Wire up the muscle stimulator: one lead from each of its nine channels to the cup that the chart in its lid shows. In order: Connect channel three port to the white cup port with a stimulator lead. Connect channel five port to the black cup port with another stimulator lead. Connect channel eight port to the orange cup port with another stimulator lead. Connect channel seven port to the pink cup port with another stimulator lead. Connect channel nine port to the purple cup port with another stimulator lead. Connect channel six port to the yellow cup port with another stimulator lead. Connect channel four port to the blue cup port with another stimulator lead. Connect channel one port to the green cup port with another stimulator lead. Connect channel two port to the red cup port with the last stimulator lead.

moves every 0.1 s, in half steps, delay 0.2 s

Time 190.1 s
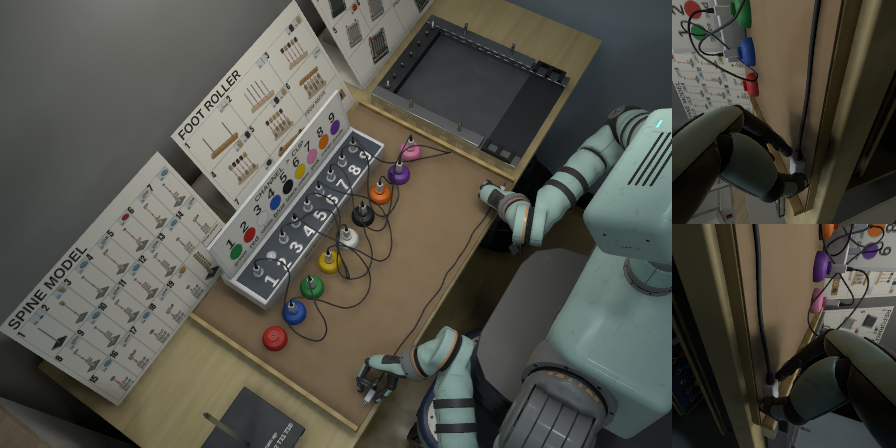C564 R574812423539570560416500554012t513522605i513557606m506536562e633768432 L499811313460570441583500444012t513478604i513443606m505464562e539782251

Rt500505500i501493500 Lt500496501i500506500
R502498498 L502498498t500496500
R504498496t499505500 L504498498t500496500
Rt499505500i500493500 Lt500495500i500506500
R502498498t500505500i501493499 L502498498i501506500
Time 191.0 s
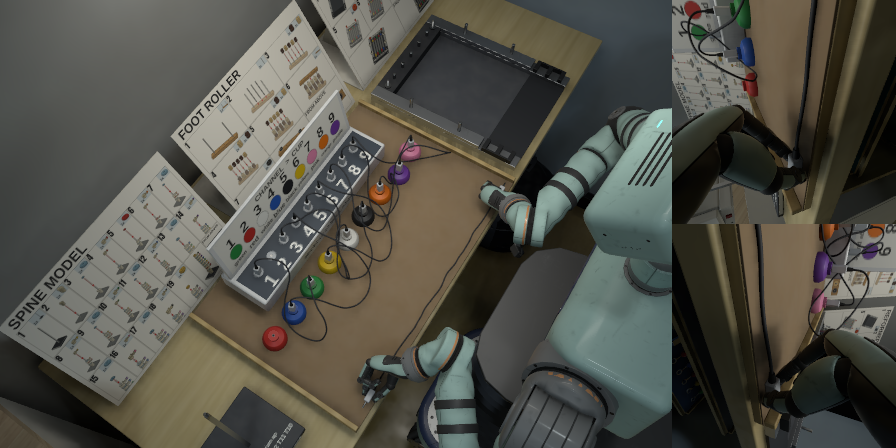C564 R575812422538570560416500554002t512528605i513549607m506536562e633768432 L500812312460570441583500444002t513472605i513451607m505463562e539782251

R494470498487502509500i503482492m500500497 L500482500516494495500t501488496i502511496e498496492
R476456493481504515500t502518493i500482492m500500497 L500472502522492493500t501492498i501507498m500500497
R455448486479504519500t505517494 L496466502526492491500t501493498m500500497
R431452478477502519500t509516494m500500497e456512496 L488462507528492491500
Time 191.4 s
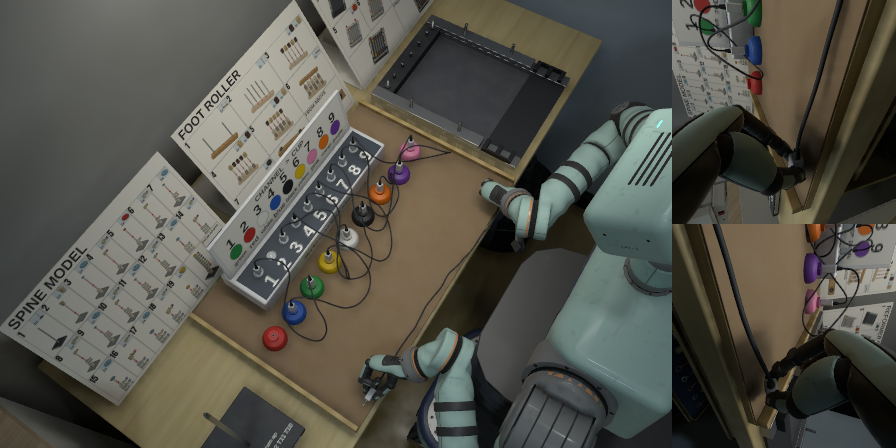C564 R573808422535577554416500555000t509530604i521545606m506537559e634766433 L500809313464576446585502447001t513472604i515452606m505463559e539782250

R411460473477502519500e434516491 L475460513530490492500i500508497m500500497
R403464471477504519500e427516486 L465462516530490492500
R405464471477504521500i503483493m500500498e425510488 L459464518530490494500
R407464471477502521500e426504490 L455466518528490493500m500499498
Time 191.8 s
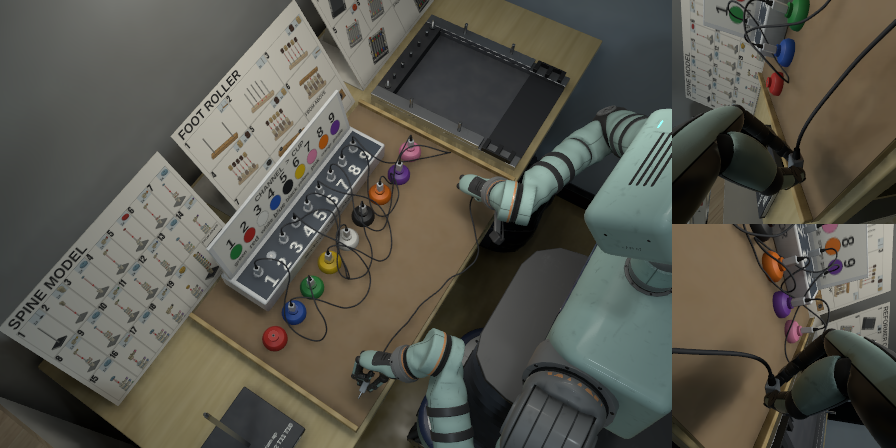C564 R556799416524589538418498557001t512528605i513547606m506537556e625768432 L496802316473589463589507454002t513472605i514452606m505463556e540782250

R407462471477502521500e426498490 L455466518528492491500
R407462471477504521500t502518493m500501498e428490492 L457466518530492492500
R405464471475504521500 L457468518530490494500
R407466471475502521500 L457468520530490494500
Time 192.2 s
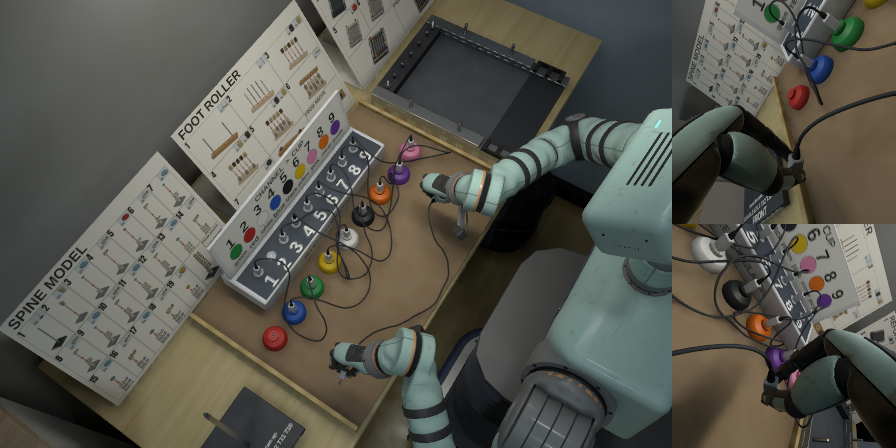C564 R534791410511597521420496560001t514529605i517547606m506537554e608770429 L486795321482597482592511463002t513472605i513452606m505462554e536782253

R407468471477502521500 L455470520530492492500t501491497e473496513
R405470471477504523500 L455472520530492494500t501492498e471494511
R405474471475504523500 L455476520530490494500e475494513
R405480471477502521500t505517494i500481492 L455478522530490492500t502490497i502510497m500500499
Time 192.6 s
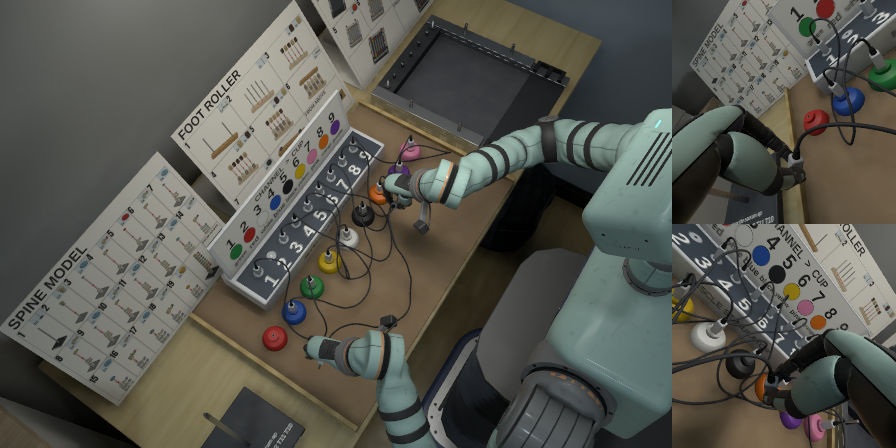C564 R513785403497600502422496563001t513529604i517548606m506538553e593767426 L476789326489599504595512472002t513472604i513452606m505462554e531782256

R405484469477502521500 L453480524530492494500t502491497i502508497
R405488469477504523500 L453484524528492493500t502490497i502509497
R403490469477504523500i503482493e451476475 L453486524528490491500t501489496i501511495
R403492469475504523500e451474473 L455490524530490494500t501487496i501513495
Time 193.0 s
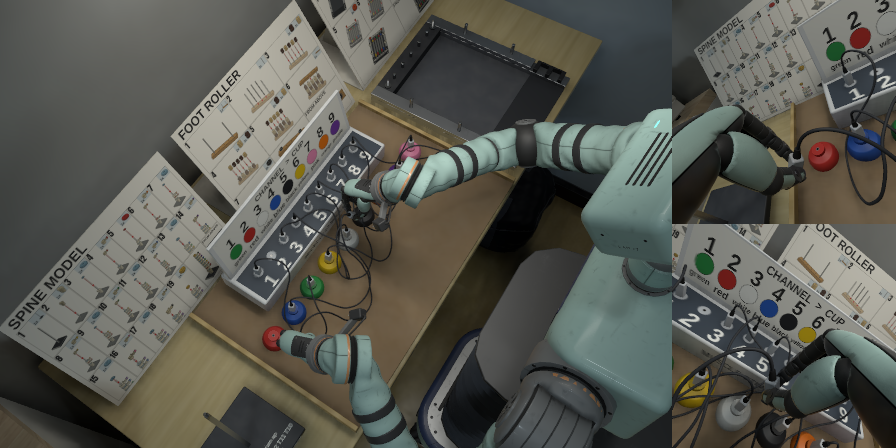C564 R490781395483597484425497566001t515529605i513548606m506538553e580762422 L465785332494596526598511482002t513472604i514452606m505462553e526781260

R405492469475504523500t500517493 L459496520530490494500t502485495i502514494
R405492469477504523500i497480491 L467506516530490494500t502484494i503515494
R409494471477504523500t504517494i494480490 L475516513530490494500
R425510480477504523500t508515494i496480490 L486524507530492492500
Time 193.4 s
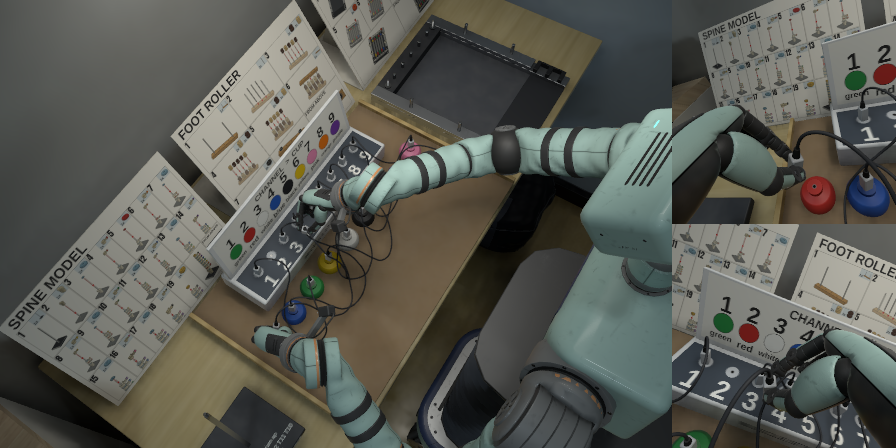C564 R467779387468589467427499568000t512531604i523546606m506538553e569757415 L455784337498588547599507491001t513471604i514452605m505462553e523781264

R442524491479504523500t509517494i501482492 L496526504528492493500i501516493
R468528500481504519500 L500522500524492495500
R492526508485504515500 L500516500518494495500t502490497i501511496
R502516506t501518493 L502508500510496497500t502494498i501507498
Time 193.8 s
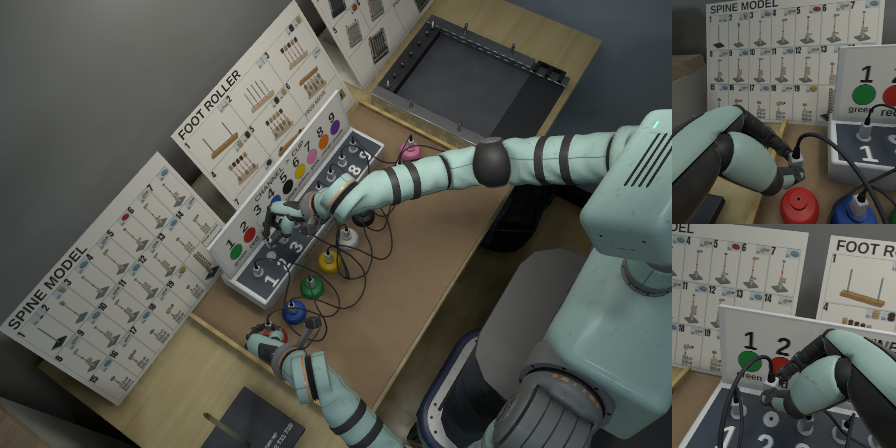C564 R451782382454576454429500570002t516528605i515547606m506538553e561753406 L451789339499576566600502499001t513471604i513452605m505462553e527783264

R504504504498500504500 L504500500504498500500
L502496500
R502498500 Lt501493498
hold
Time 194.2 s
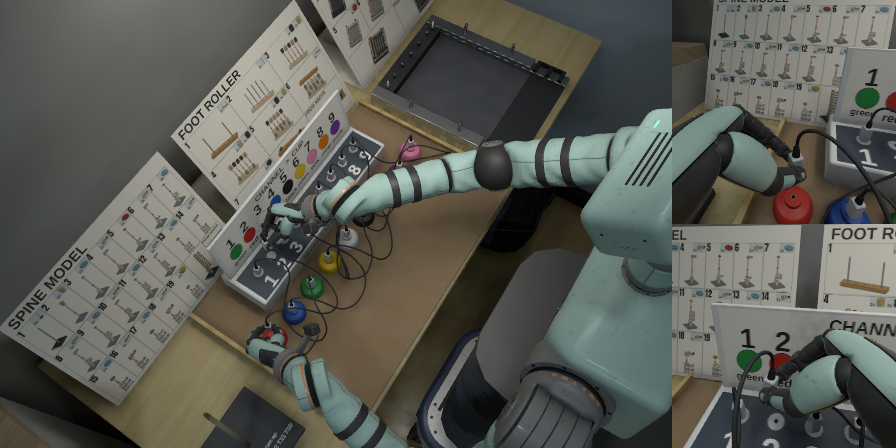C564 R450785383450571450429500571001t518528605i516547606m506538553e562755405 L451791340499571571600500501002t514472604i513452606m505462553e530784264

Rt500518494
hold
hold
R506496502 L504496502
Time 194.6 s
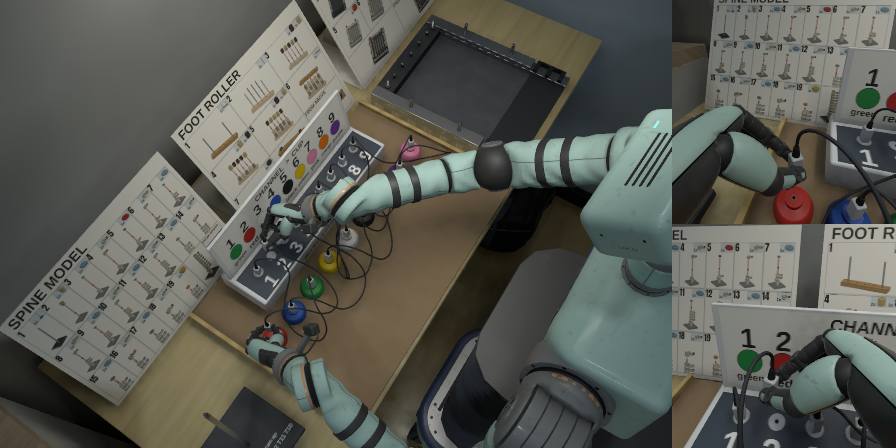C564 R450785383450571450429500571001t517528605i516547606m506538553e562755405 L451791339499571571600500501002t514472604i513452606m505462553e530784264

L506496502
hold
hold
Rt500518493 L502496502
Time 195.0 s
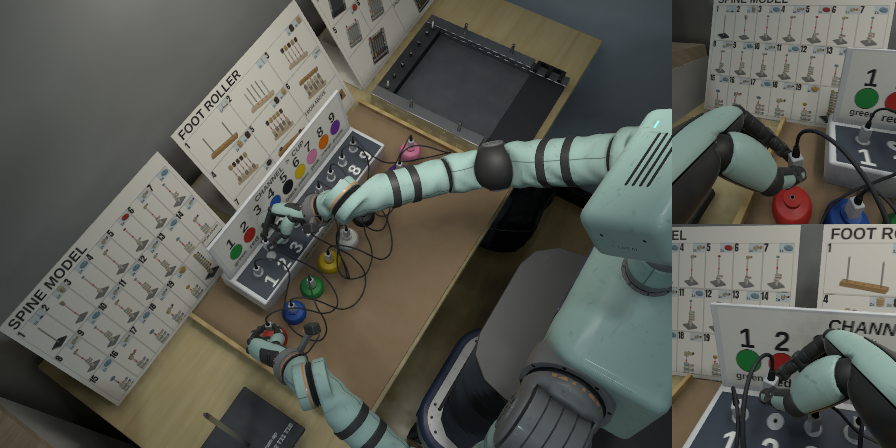C564 R450785383450571450429500571001t517528605i516547606m506538553e562755405 L451791340499571571600500501002t514472604i513452606m505462553e530784264

hold
R504504500504500500500 L502504500500500502500
R504520502510500499500 L502520498502500504500
R504528502514500499500 L504528500504500506500
R504526500516500501500 L504528500506500506500
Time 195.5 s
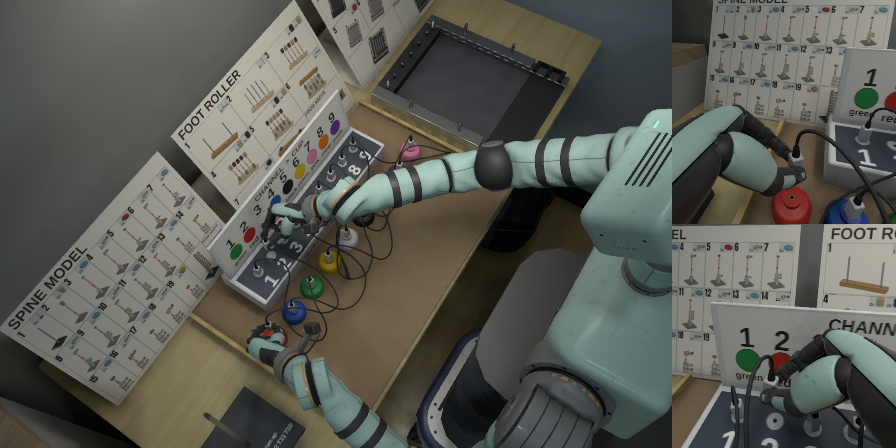C564 R450786383450572451429499571001t516529605i516547606m506538553e562755405 L451792340498571571600501501002t514472604i513452606m505462553e531784264

R504516500514500501500 L504518500504500504500t499493498
R504504500
hold
hold
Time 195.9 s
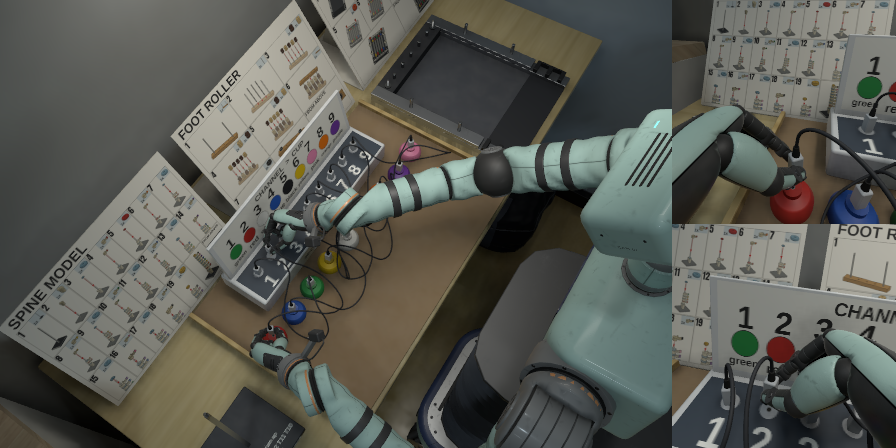C564 R451792384450577459429492570001t515529605i516547606m506538553e562756402 L451798340496569573600505501002t514472604i513452606m505462553e534785263

hold
R502500498 L502500500502500500500
R502504498498500502500 L502504500
R502506500 L502508500
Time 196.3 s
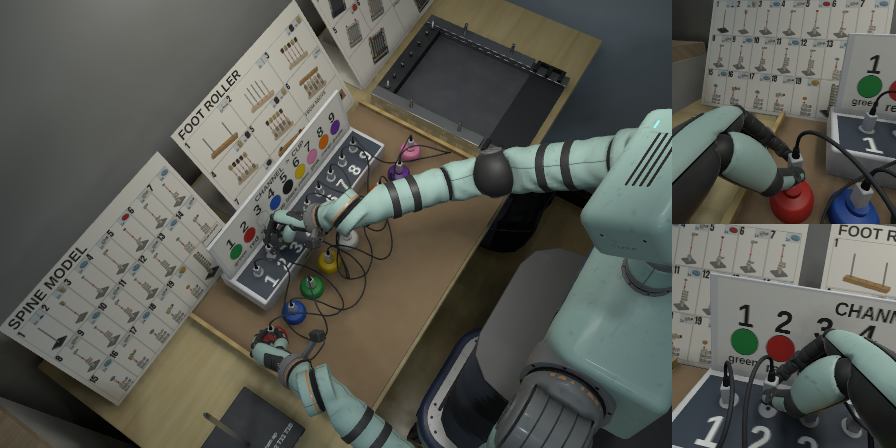C564 R451792384450577460429491570001t515529605i516547606m506538553e562756402 L451798340496569573600505501002t513472604i513452606m505462553e534785263

R502508502 L502510500
R504508502 L502508500
R504506500 L504506500
hold
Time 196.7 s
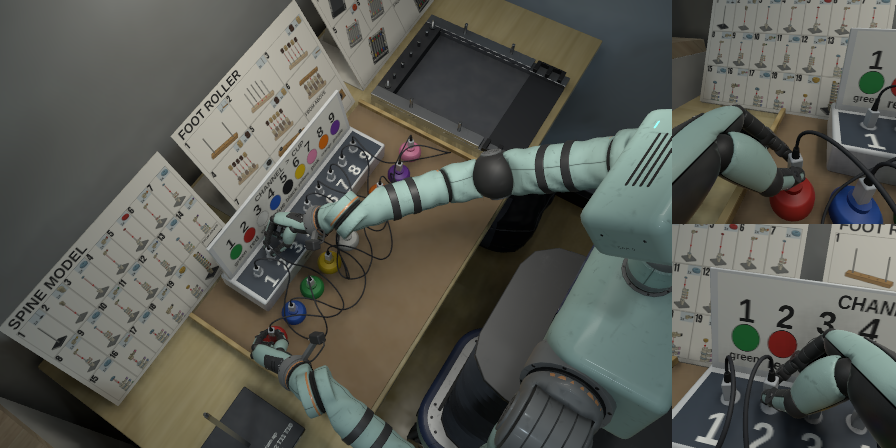C564 R450794384450576459429492570001t515529605i516547606m506538553e562756401 L451800340496568573600505501002t512472604i513452606m505462553e535785263

R502500500 Lt502492498i502510497
Lt502490497i502511496
Lt502488496i502513495
Lt501486495i502514494
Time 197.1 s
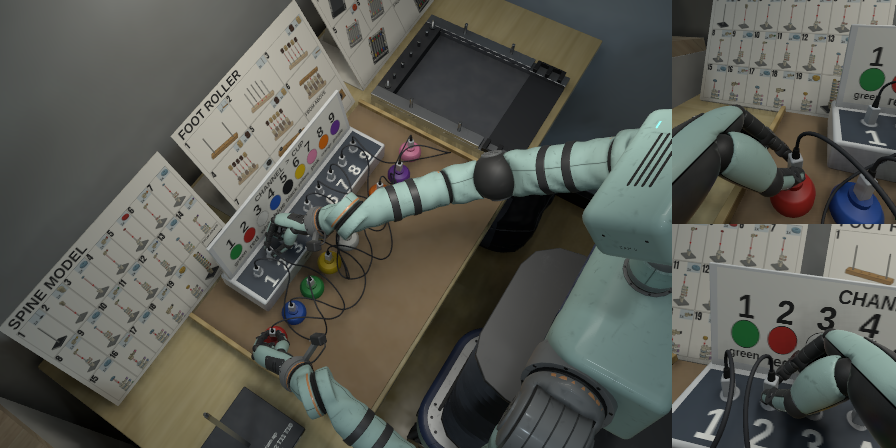C564 R451795384450576459429491570001t515529605i516548606m506538553e561756401 L452801340496568573600505501002t513472604i513452606m505462553e535785263

R504502500500500502500t502524489i502476488 L502500502t502479492i503520491
R504504502498500504500t502527487i503473485 L500504502500500496500t503475489i505524487
R504506502 L500506500498500494500t503475489i505525487
R502512500 L500510500t503475489
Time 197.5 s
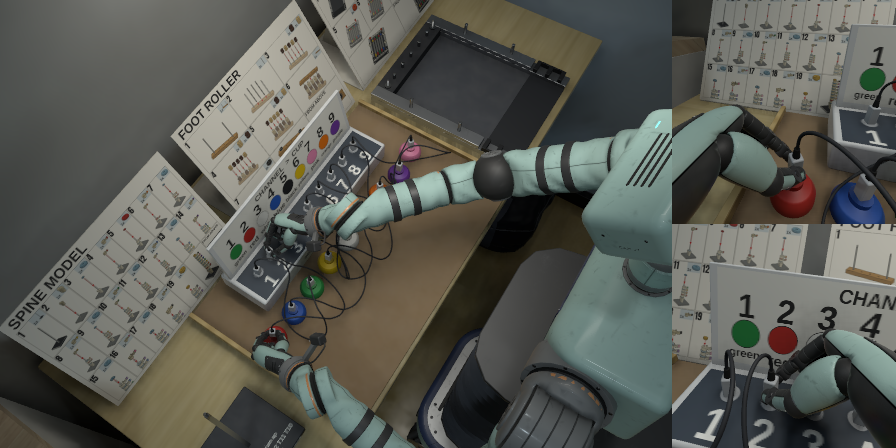C564 R451796383449576459429491570001t515529605i516548606m506538553e562757401 L451801340496568573600505501001t513472604i514453605m505462553e535785263

R502516500500500500500 L500514502
R504514500 L502514500
R504518500 L504516500
R502520500t500525488i506471485 L502518502
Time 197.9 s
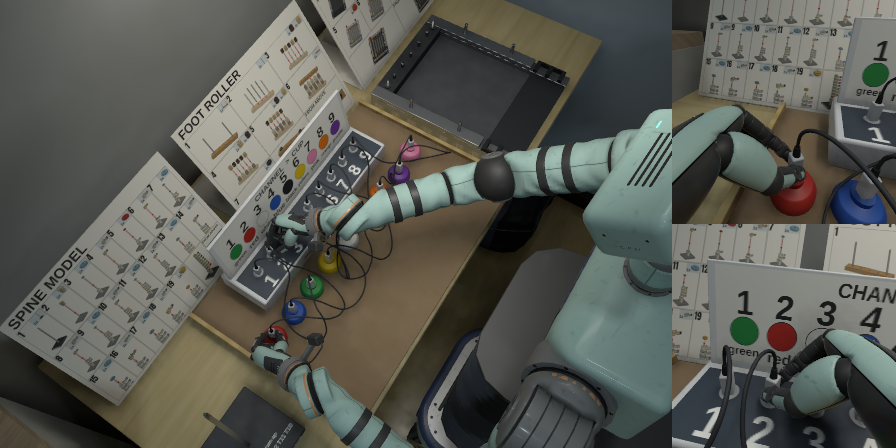C564 R451797384448574458430490570000t516530604i513548606m506538553e562757400 L451803340497568573600502501001t514471604i514453605m505462553e534785263

R500518500t498524489 L502518502
R500518498 L502514502
R502514498e498498500 L502508502
R502504500e500498506 L502498502
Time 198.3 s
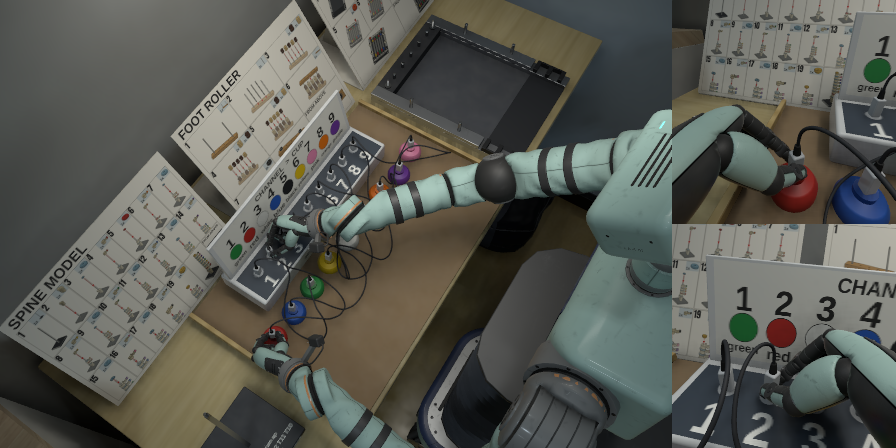C564 R451798384447574458430490570000t520532603i513548606m506538553e562757400 L451804340497568573600503502001t516471604i513453605m505462553e534785264

R500498500e500500504 L502494502t499476489
hold
hold
hold
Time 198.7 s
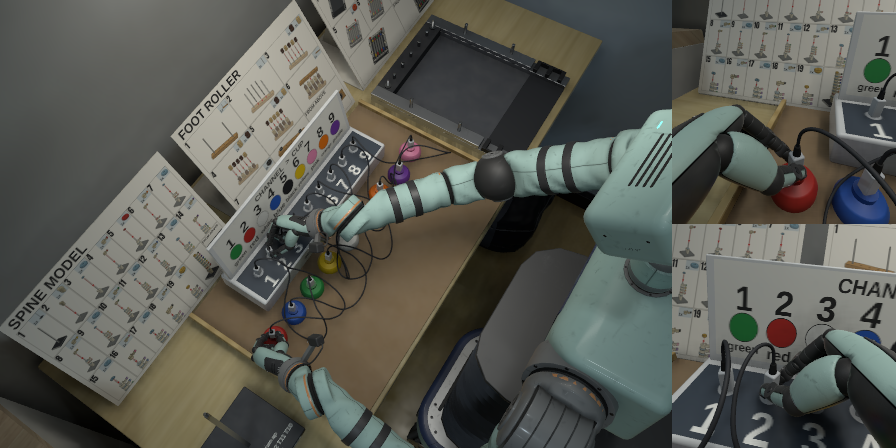C564 R451798384448575458430490570000t519531604i513548606m506538553e562757401 L451804340497568573600502502001t515471604i513453605m505462553e534785264

R504502498504500504500 Lt501478491i505523489
R506504496508500508500 Lt500486495i503516493m500500499
R506508496506500506500 Lt499489496i502512495
R504510498 Lt499486495i503515494
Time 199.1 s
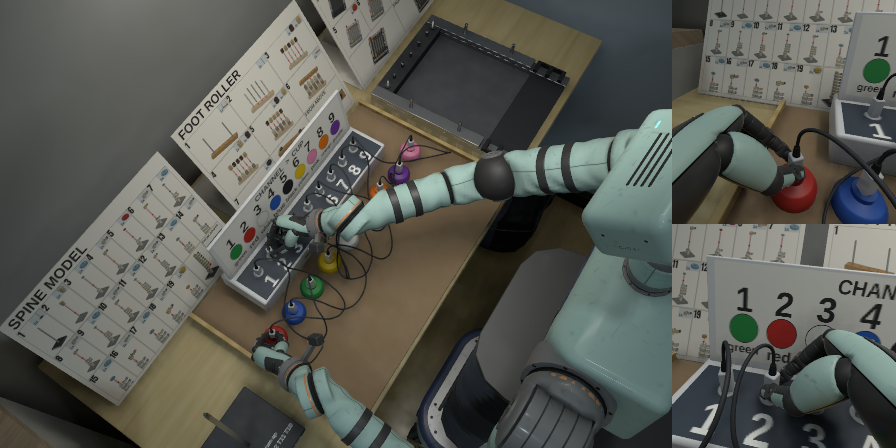C564 R451798384447574459430489570000t519531604i513548606m506538553e562758401 L451804340498568573600502501001t514471604i513453605m505462553e534785264

R502514498 Lt499489496i502513495
R502516498
R502516498
R502514498 L500498500
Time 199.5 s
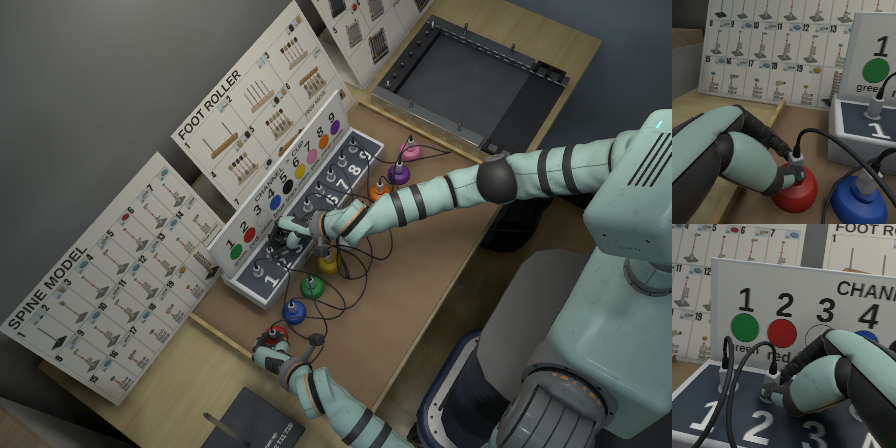C564 R451798384444573461430484570000t519532604i513549606m506538553e563759400 L452804340498569573600502501001t514471604i514452606m505462552e534785264

R504514500 Lt500487496i503514495m500500501
R502512500 Lt499488496i502513495
R502504500
R504496498
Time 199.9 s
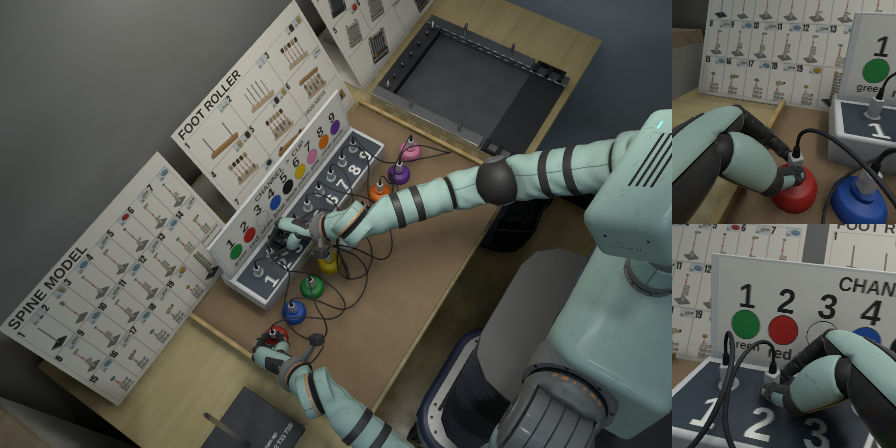C564 R451799383444573461430484570000t519532604i513549606m506538553e563759399 L452804340498569573600502501001t513471604i513452605m505462552e534785264

R502496498 Lt500487496i503514495
Lt500484494i503516493
Lt500481493i503518492
Lt500483494i502517493
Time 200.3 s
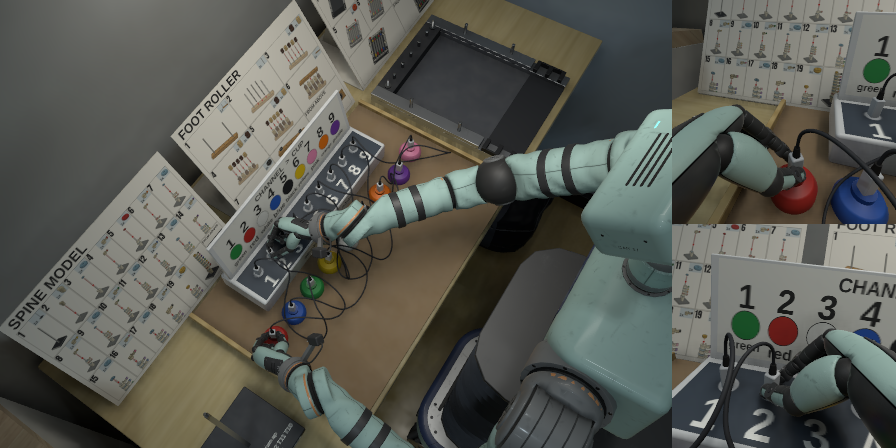C564 R451799384445574461430485570000t519532604i513549606m506538553e563759400 L451804340498569573600502501002t513472604i514453605m505462553e534785263

Rt498524489 Lt500490497i501510496
R504496500t497516493i504479490m500500502 L502496500t500497499i500503499
Rt495499499i501497497m500500504 L502494500t500501500i499500500
Rt494488501i500510499m500498507 Lt500502500i499499500
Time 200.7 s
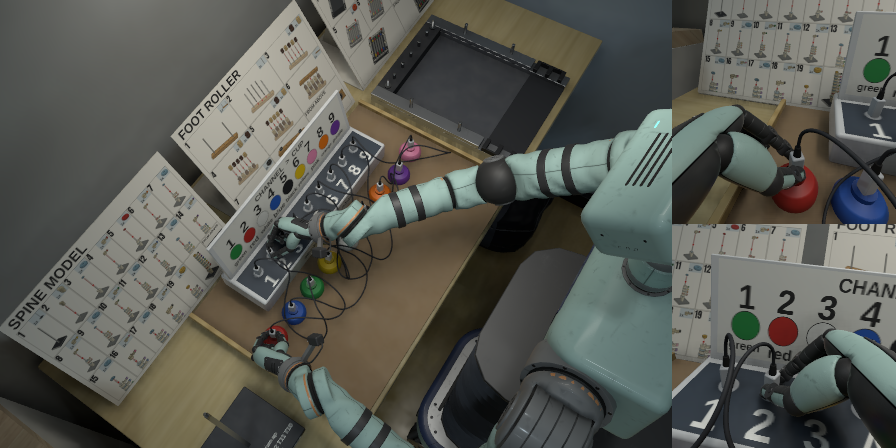C564 R451799383445574461430485570000t519532604i513549606m506538553e563759400 L451804340498569573600502501001t513471604i516452606m505462553e534785263

R504494500t494486500i500512499m499499508 L502494500t500502500i499499500
R504492500t495486500i499512499 Lt500502500i499498499
Rt498494500i499506500m500501504 L504494500t500505500i499493499m500500501
R512490507t500499500i500501500m500500501 L504492496t500509500i499489499m500500503
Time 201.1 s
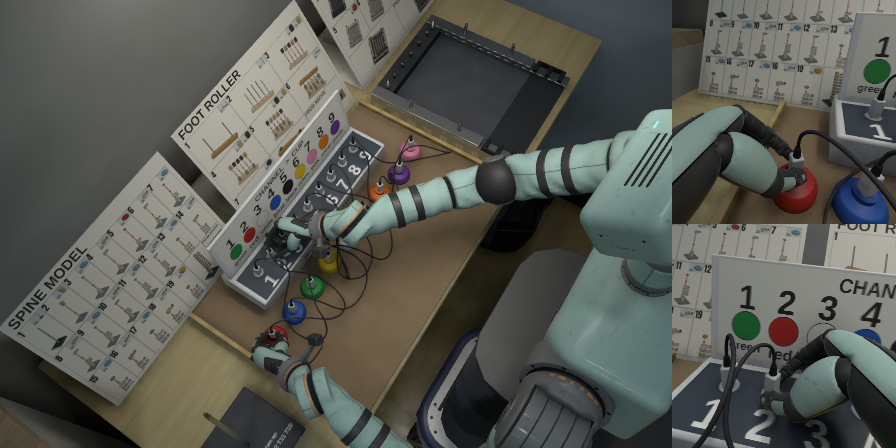C564 R451799383445574461430485570010t514523604i513556605m506536559e563759400 L451804340498569573600502501005t513474604i514450606m505462553e534785263

R521480513 L503488490t499507500i499491500m500500504
R531460516502500496500e522504537 L503482484496504502500m500501506
R539440516506498492500e522498547 L503478478490508503500t500501500m500501506
R547424515509498490500e522496547 L505470476484512505500
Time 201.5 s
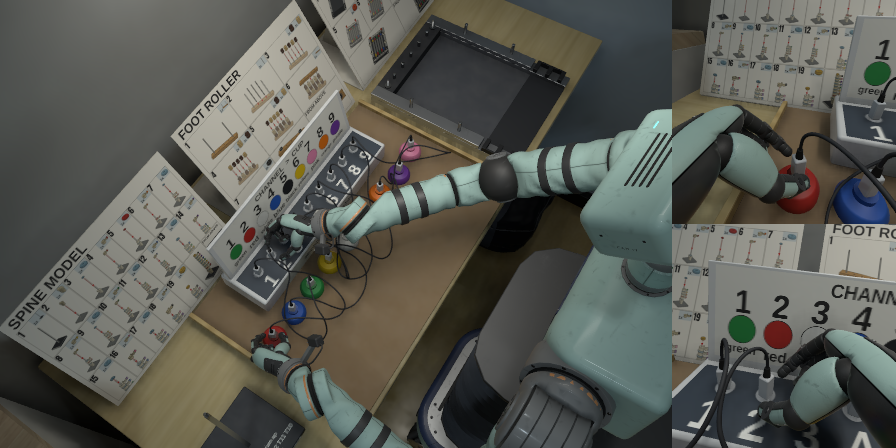C564 R453796385445574461430485570019t512518604i513561605m505536563e566761403 L451802339498569573600502501016t513481604i513441605m505462555e534785262

R555420513511496487500e520494545 L507460480482516505500m500500503
R571438522511496485500e530498546 L507452484482518505500
R584460532511496485500e545504550 L507448486480516505500
R592476539511496485500 L511444489480516505500
